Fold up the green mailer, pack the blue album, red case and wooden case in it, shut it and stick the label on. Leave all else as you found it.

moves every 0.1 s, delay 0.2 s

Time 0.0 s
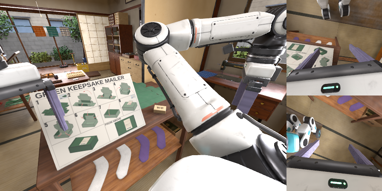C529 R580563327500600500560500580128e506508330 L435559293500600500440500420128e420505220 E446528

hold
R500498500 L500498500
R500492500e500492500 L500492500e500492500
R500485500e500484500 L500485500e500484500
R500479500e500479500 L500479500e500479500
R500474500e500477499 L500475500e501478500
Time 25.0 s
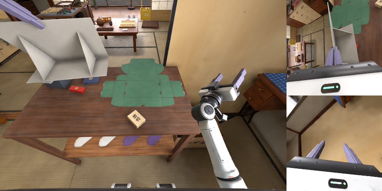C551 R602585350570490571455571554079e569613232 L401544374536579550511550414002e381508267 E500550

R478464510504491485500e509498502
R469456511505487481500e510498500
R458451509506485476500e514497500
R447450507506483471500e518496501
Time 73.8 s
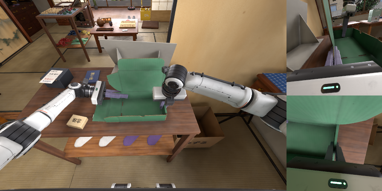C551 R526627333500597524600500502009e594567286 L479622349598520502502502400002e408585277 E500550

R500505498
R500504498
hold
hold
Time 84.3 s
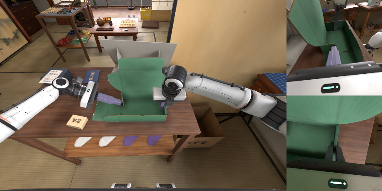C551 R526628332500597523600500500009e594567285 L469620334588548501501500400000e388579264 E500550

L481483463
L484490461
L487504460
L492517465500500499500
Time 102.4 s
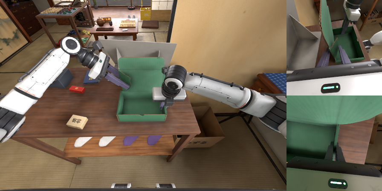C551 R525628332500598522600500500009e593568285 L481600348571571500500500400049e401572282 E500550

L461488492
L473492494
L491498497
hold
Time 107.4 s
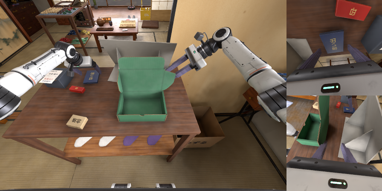C551 R532600364430571500500500600060e590560290 L414622398496587550400500492114e404558290 E500550

L499512501
L500512501
L500509500
L500506500
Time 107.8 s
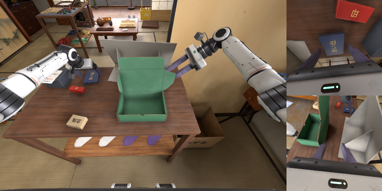C551 R532600364430571500500500600060e590560290 L413626398495587550400500491114e406560290 E500550

L500503500
hold
hold
L500500500500500500469
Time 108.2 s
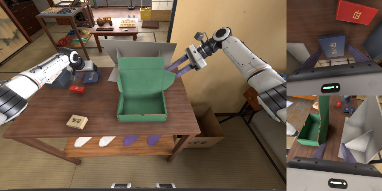C551 R532600364430571500500500600060e590560290 L413629398495587550400500491114e407561290 E500550

L500500500
hold
hold
hold
hold
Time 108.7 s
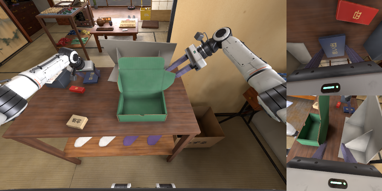C551 R532600364430571500500500600060e590560290 L413629398496587550400500491089e407561290 E500550

L500500500500500500492
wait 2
L502490496500503500500
L504479490500507499500
L509468481500509499500
L514462473499510499500
L517461468499510499500
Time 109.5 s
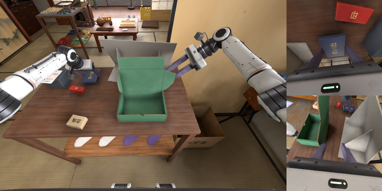C551 R532600364429571500500500600060e590560290 L414624396498587550400500496089e402560288 E500550

L518463466500509499500
L520465465500508499500e476487483
L522466465499507499500
L524467464499507499500
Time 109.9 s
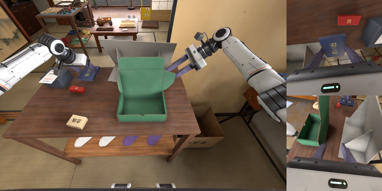C551 R532600364429571500500500600060e590560290 L421608383506586550401501510089e388556279 E500550

L525468464499507499500
L526470464499506499500
L528472465499505499500
L530474465499505500500
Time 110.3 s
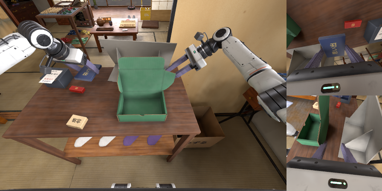C551 R532600364429571500500500600060e590560290 L430594367512587549402501521089e381551273 E500550

L532475464499505500500
L535478465499504499500
L537481466500503499500e505491508
L540485467500503499500
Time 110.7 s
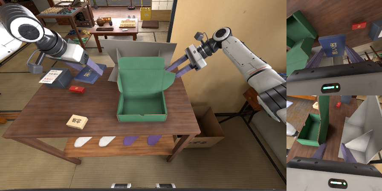C551 R532600364429571500500500600060e590560290 L443582351515587547404501528089e379548272 E500550

L542489469
L544495472
L546502475499499500500
L547509481500498500500
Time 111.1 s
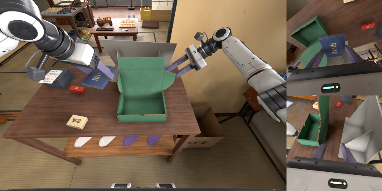C551 R532600364430571500500500600060e590560290 L460576336518587547405502531089e383545278 E500550

L547516486500497500500
L546523492500496500500
L543528497500494500500
L539532502500492500500e543511516
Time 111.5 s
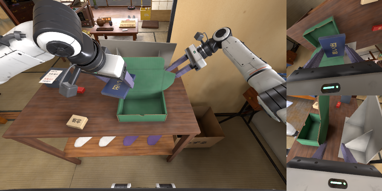C551 R532600364430571500500500600060e590560290 L480580327516587547404502528089e399547290 E500550

L536535507500492500500
L532538511500491500500
L528539512500489500500
L519531510501489500500
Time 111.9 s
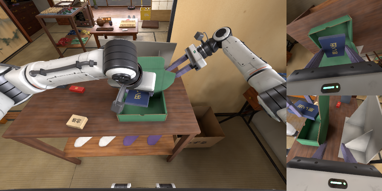C551 R532600364430571500500500600060e590560290 L498593328509587549401501517089e418552297 E500550

L510521507501492500500
L504510504500496500500
L501503501
hold
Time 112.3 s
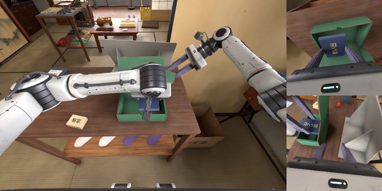C551 R532600364430571500500500600060e590560290 L507607332501587550400500502089e431559298 E500550

hold
L500510499500501500500
L501522498500502500500
L501530500e498510496
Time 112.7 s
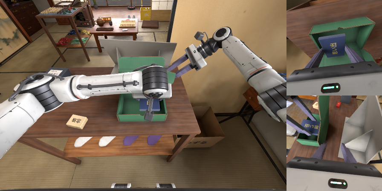C551 R532599364430571500500500600060e590560290 L507608332501587550400500501089e432560297 E500550

L501532502
L500528501
L500522501
L500514501
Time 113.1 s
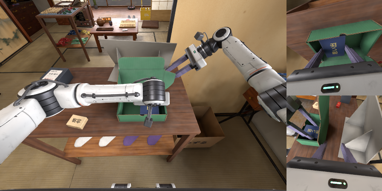C551 R532600364430571500500500600060e590560290 L507622332501587549400500502089e431566295 E500550

L500509500
L500505499
L500503500501500500510
L500501500501500500507
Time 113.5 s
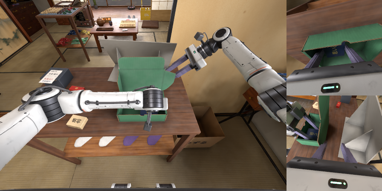C551 R532600364430571500500500600060e590560290 L507627332501587549400500503089e431568294 E500550

hold
hold
hold
hold
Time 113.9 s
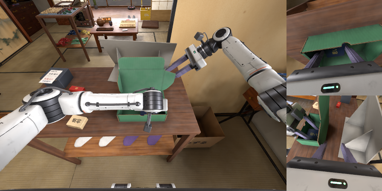C551 R532600364430571500500500600060e590560290 L507628332501586550400500503096e431568294 E500550

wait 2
L500489500
L500477500
L500462500e500480508
L499454500499499500500
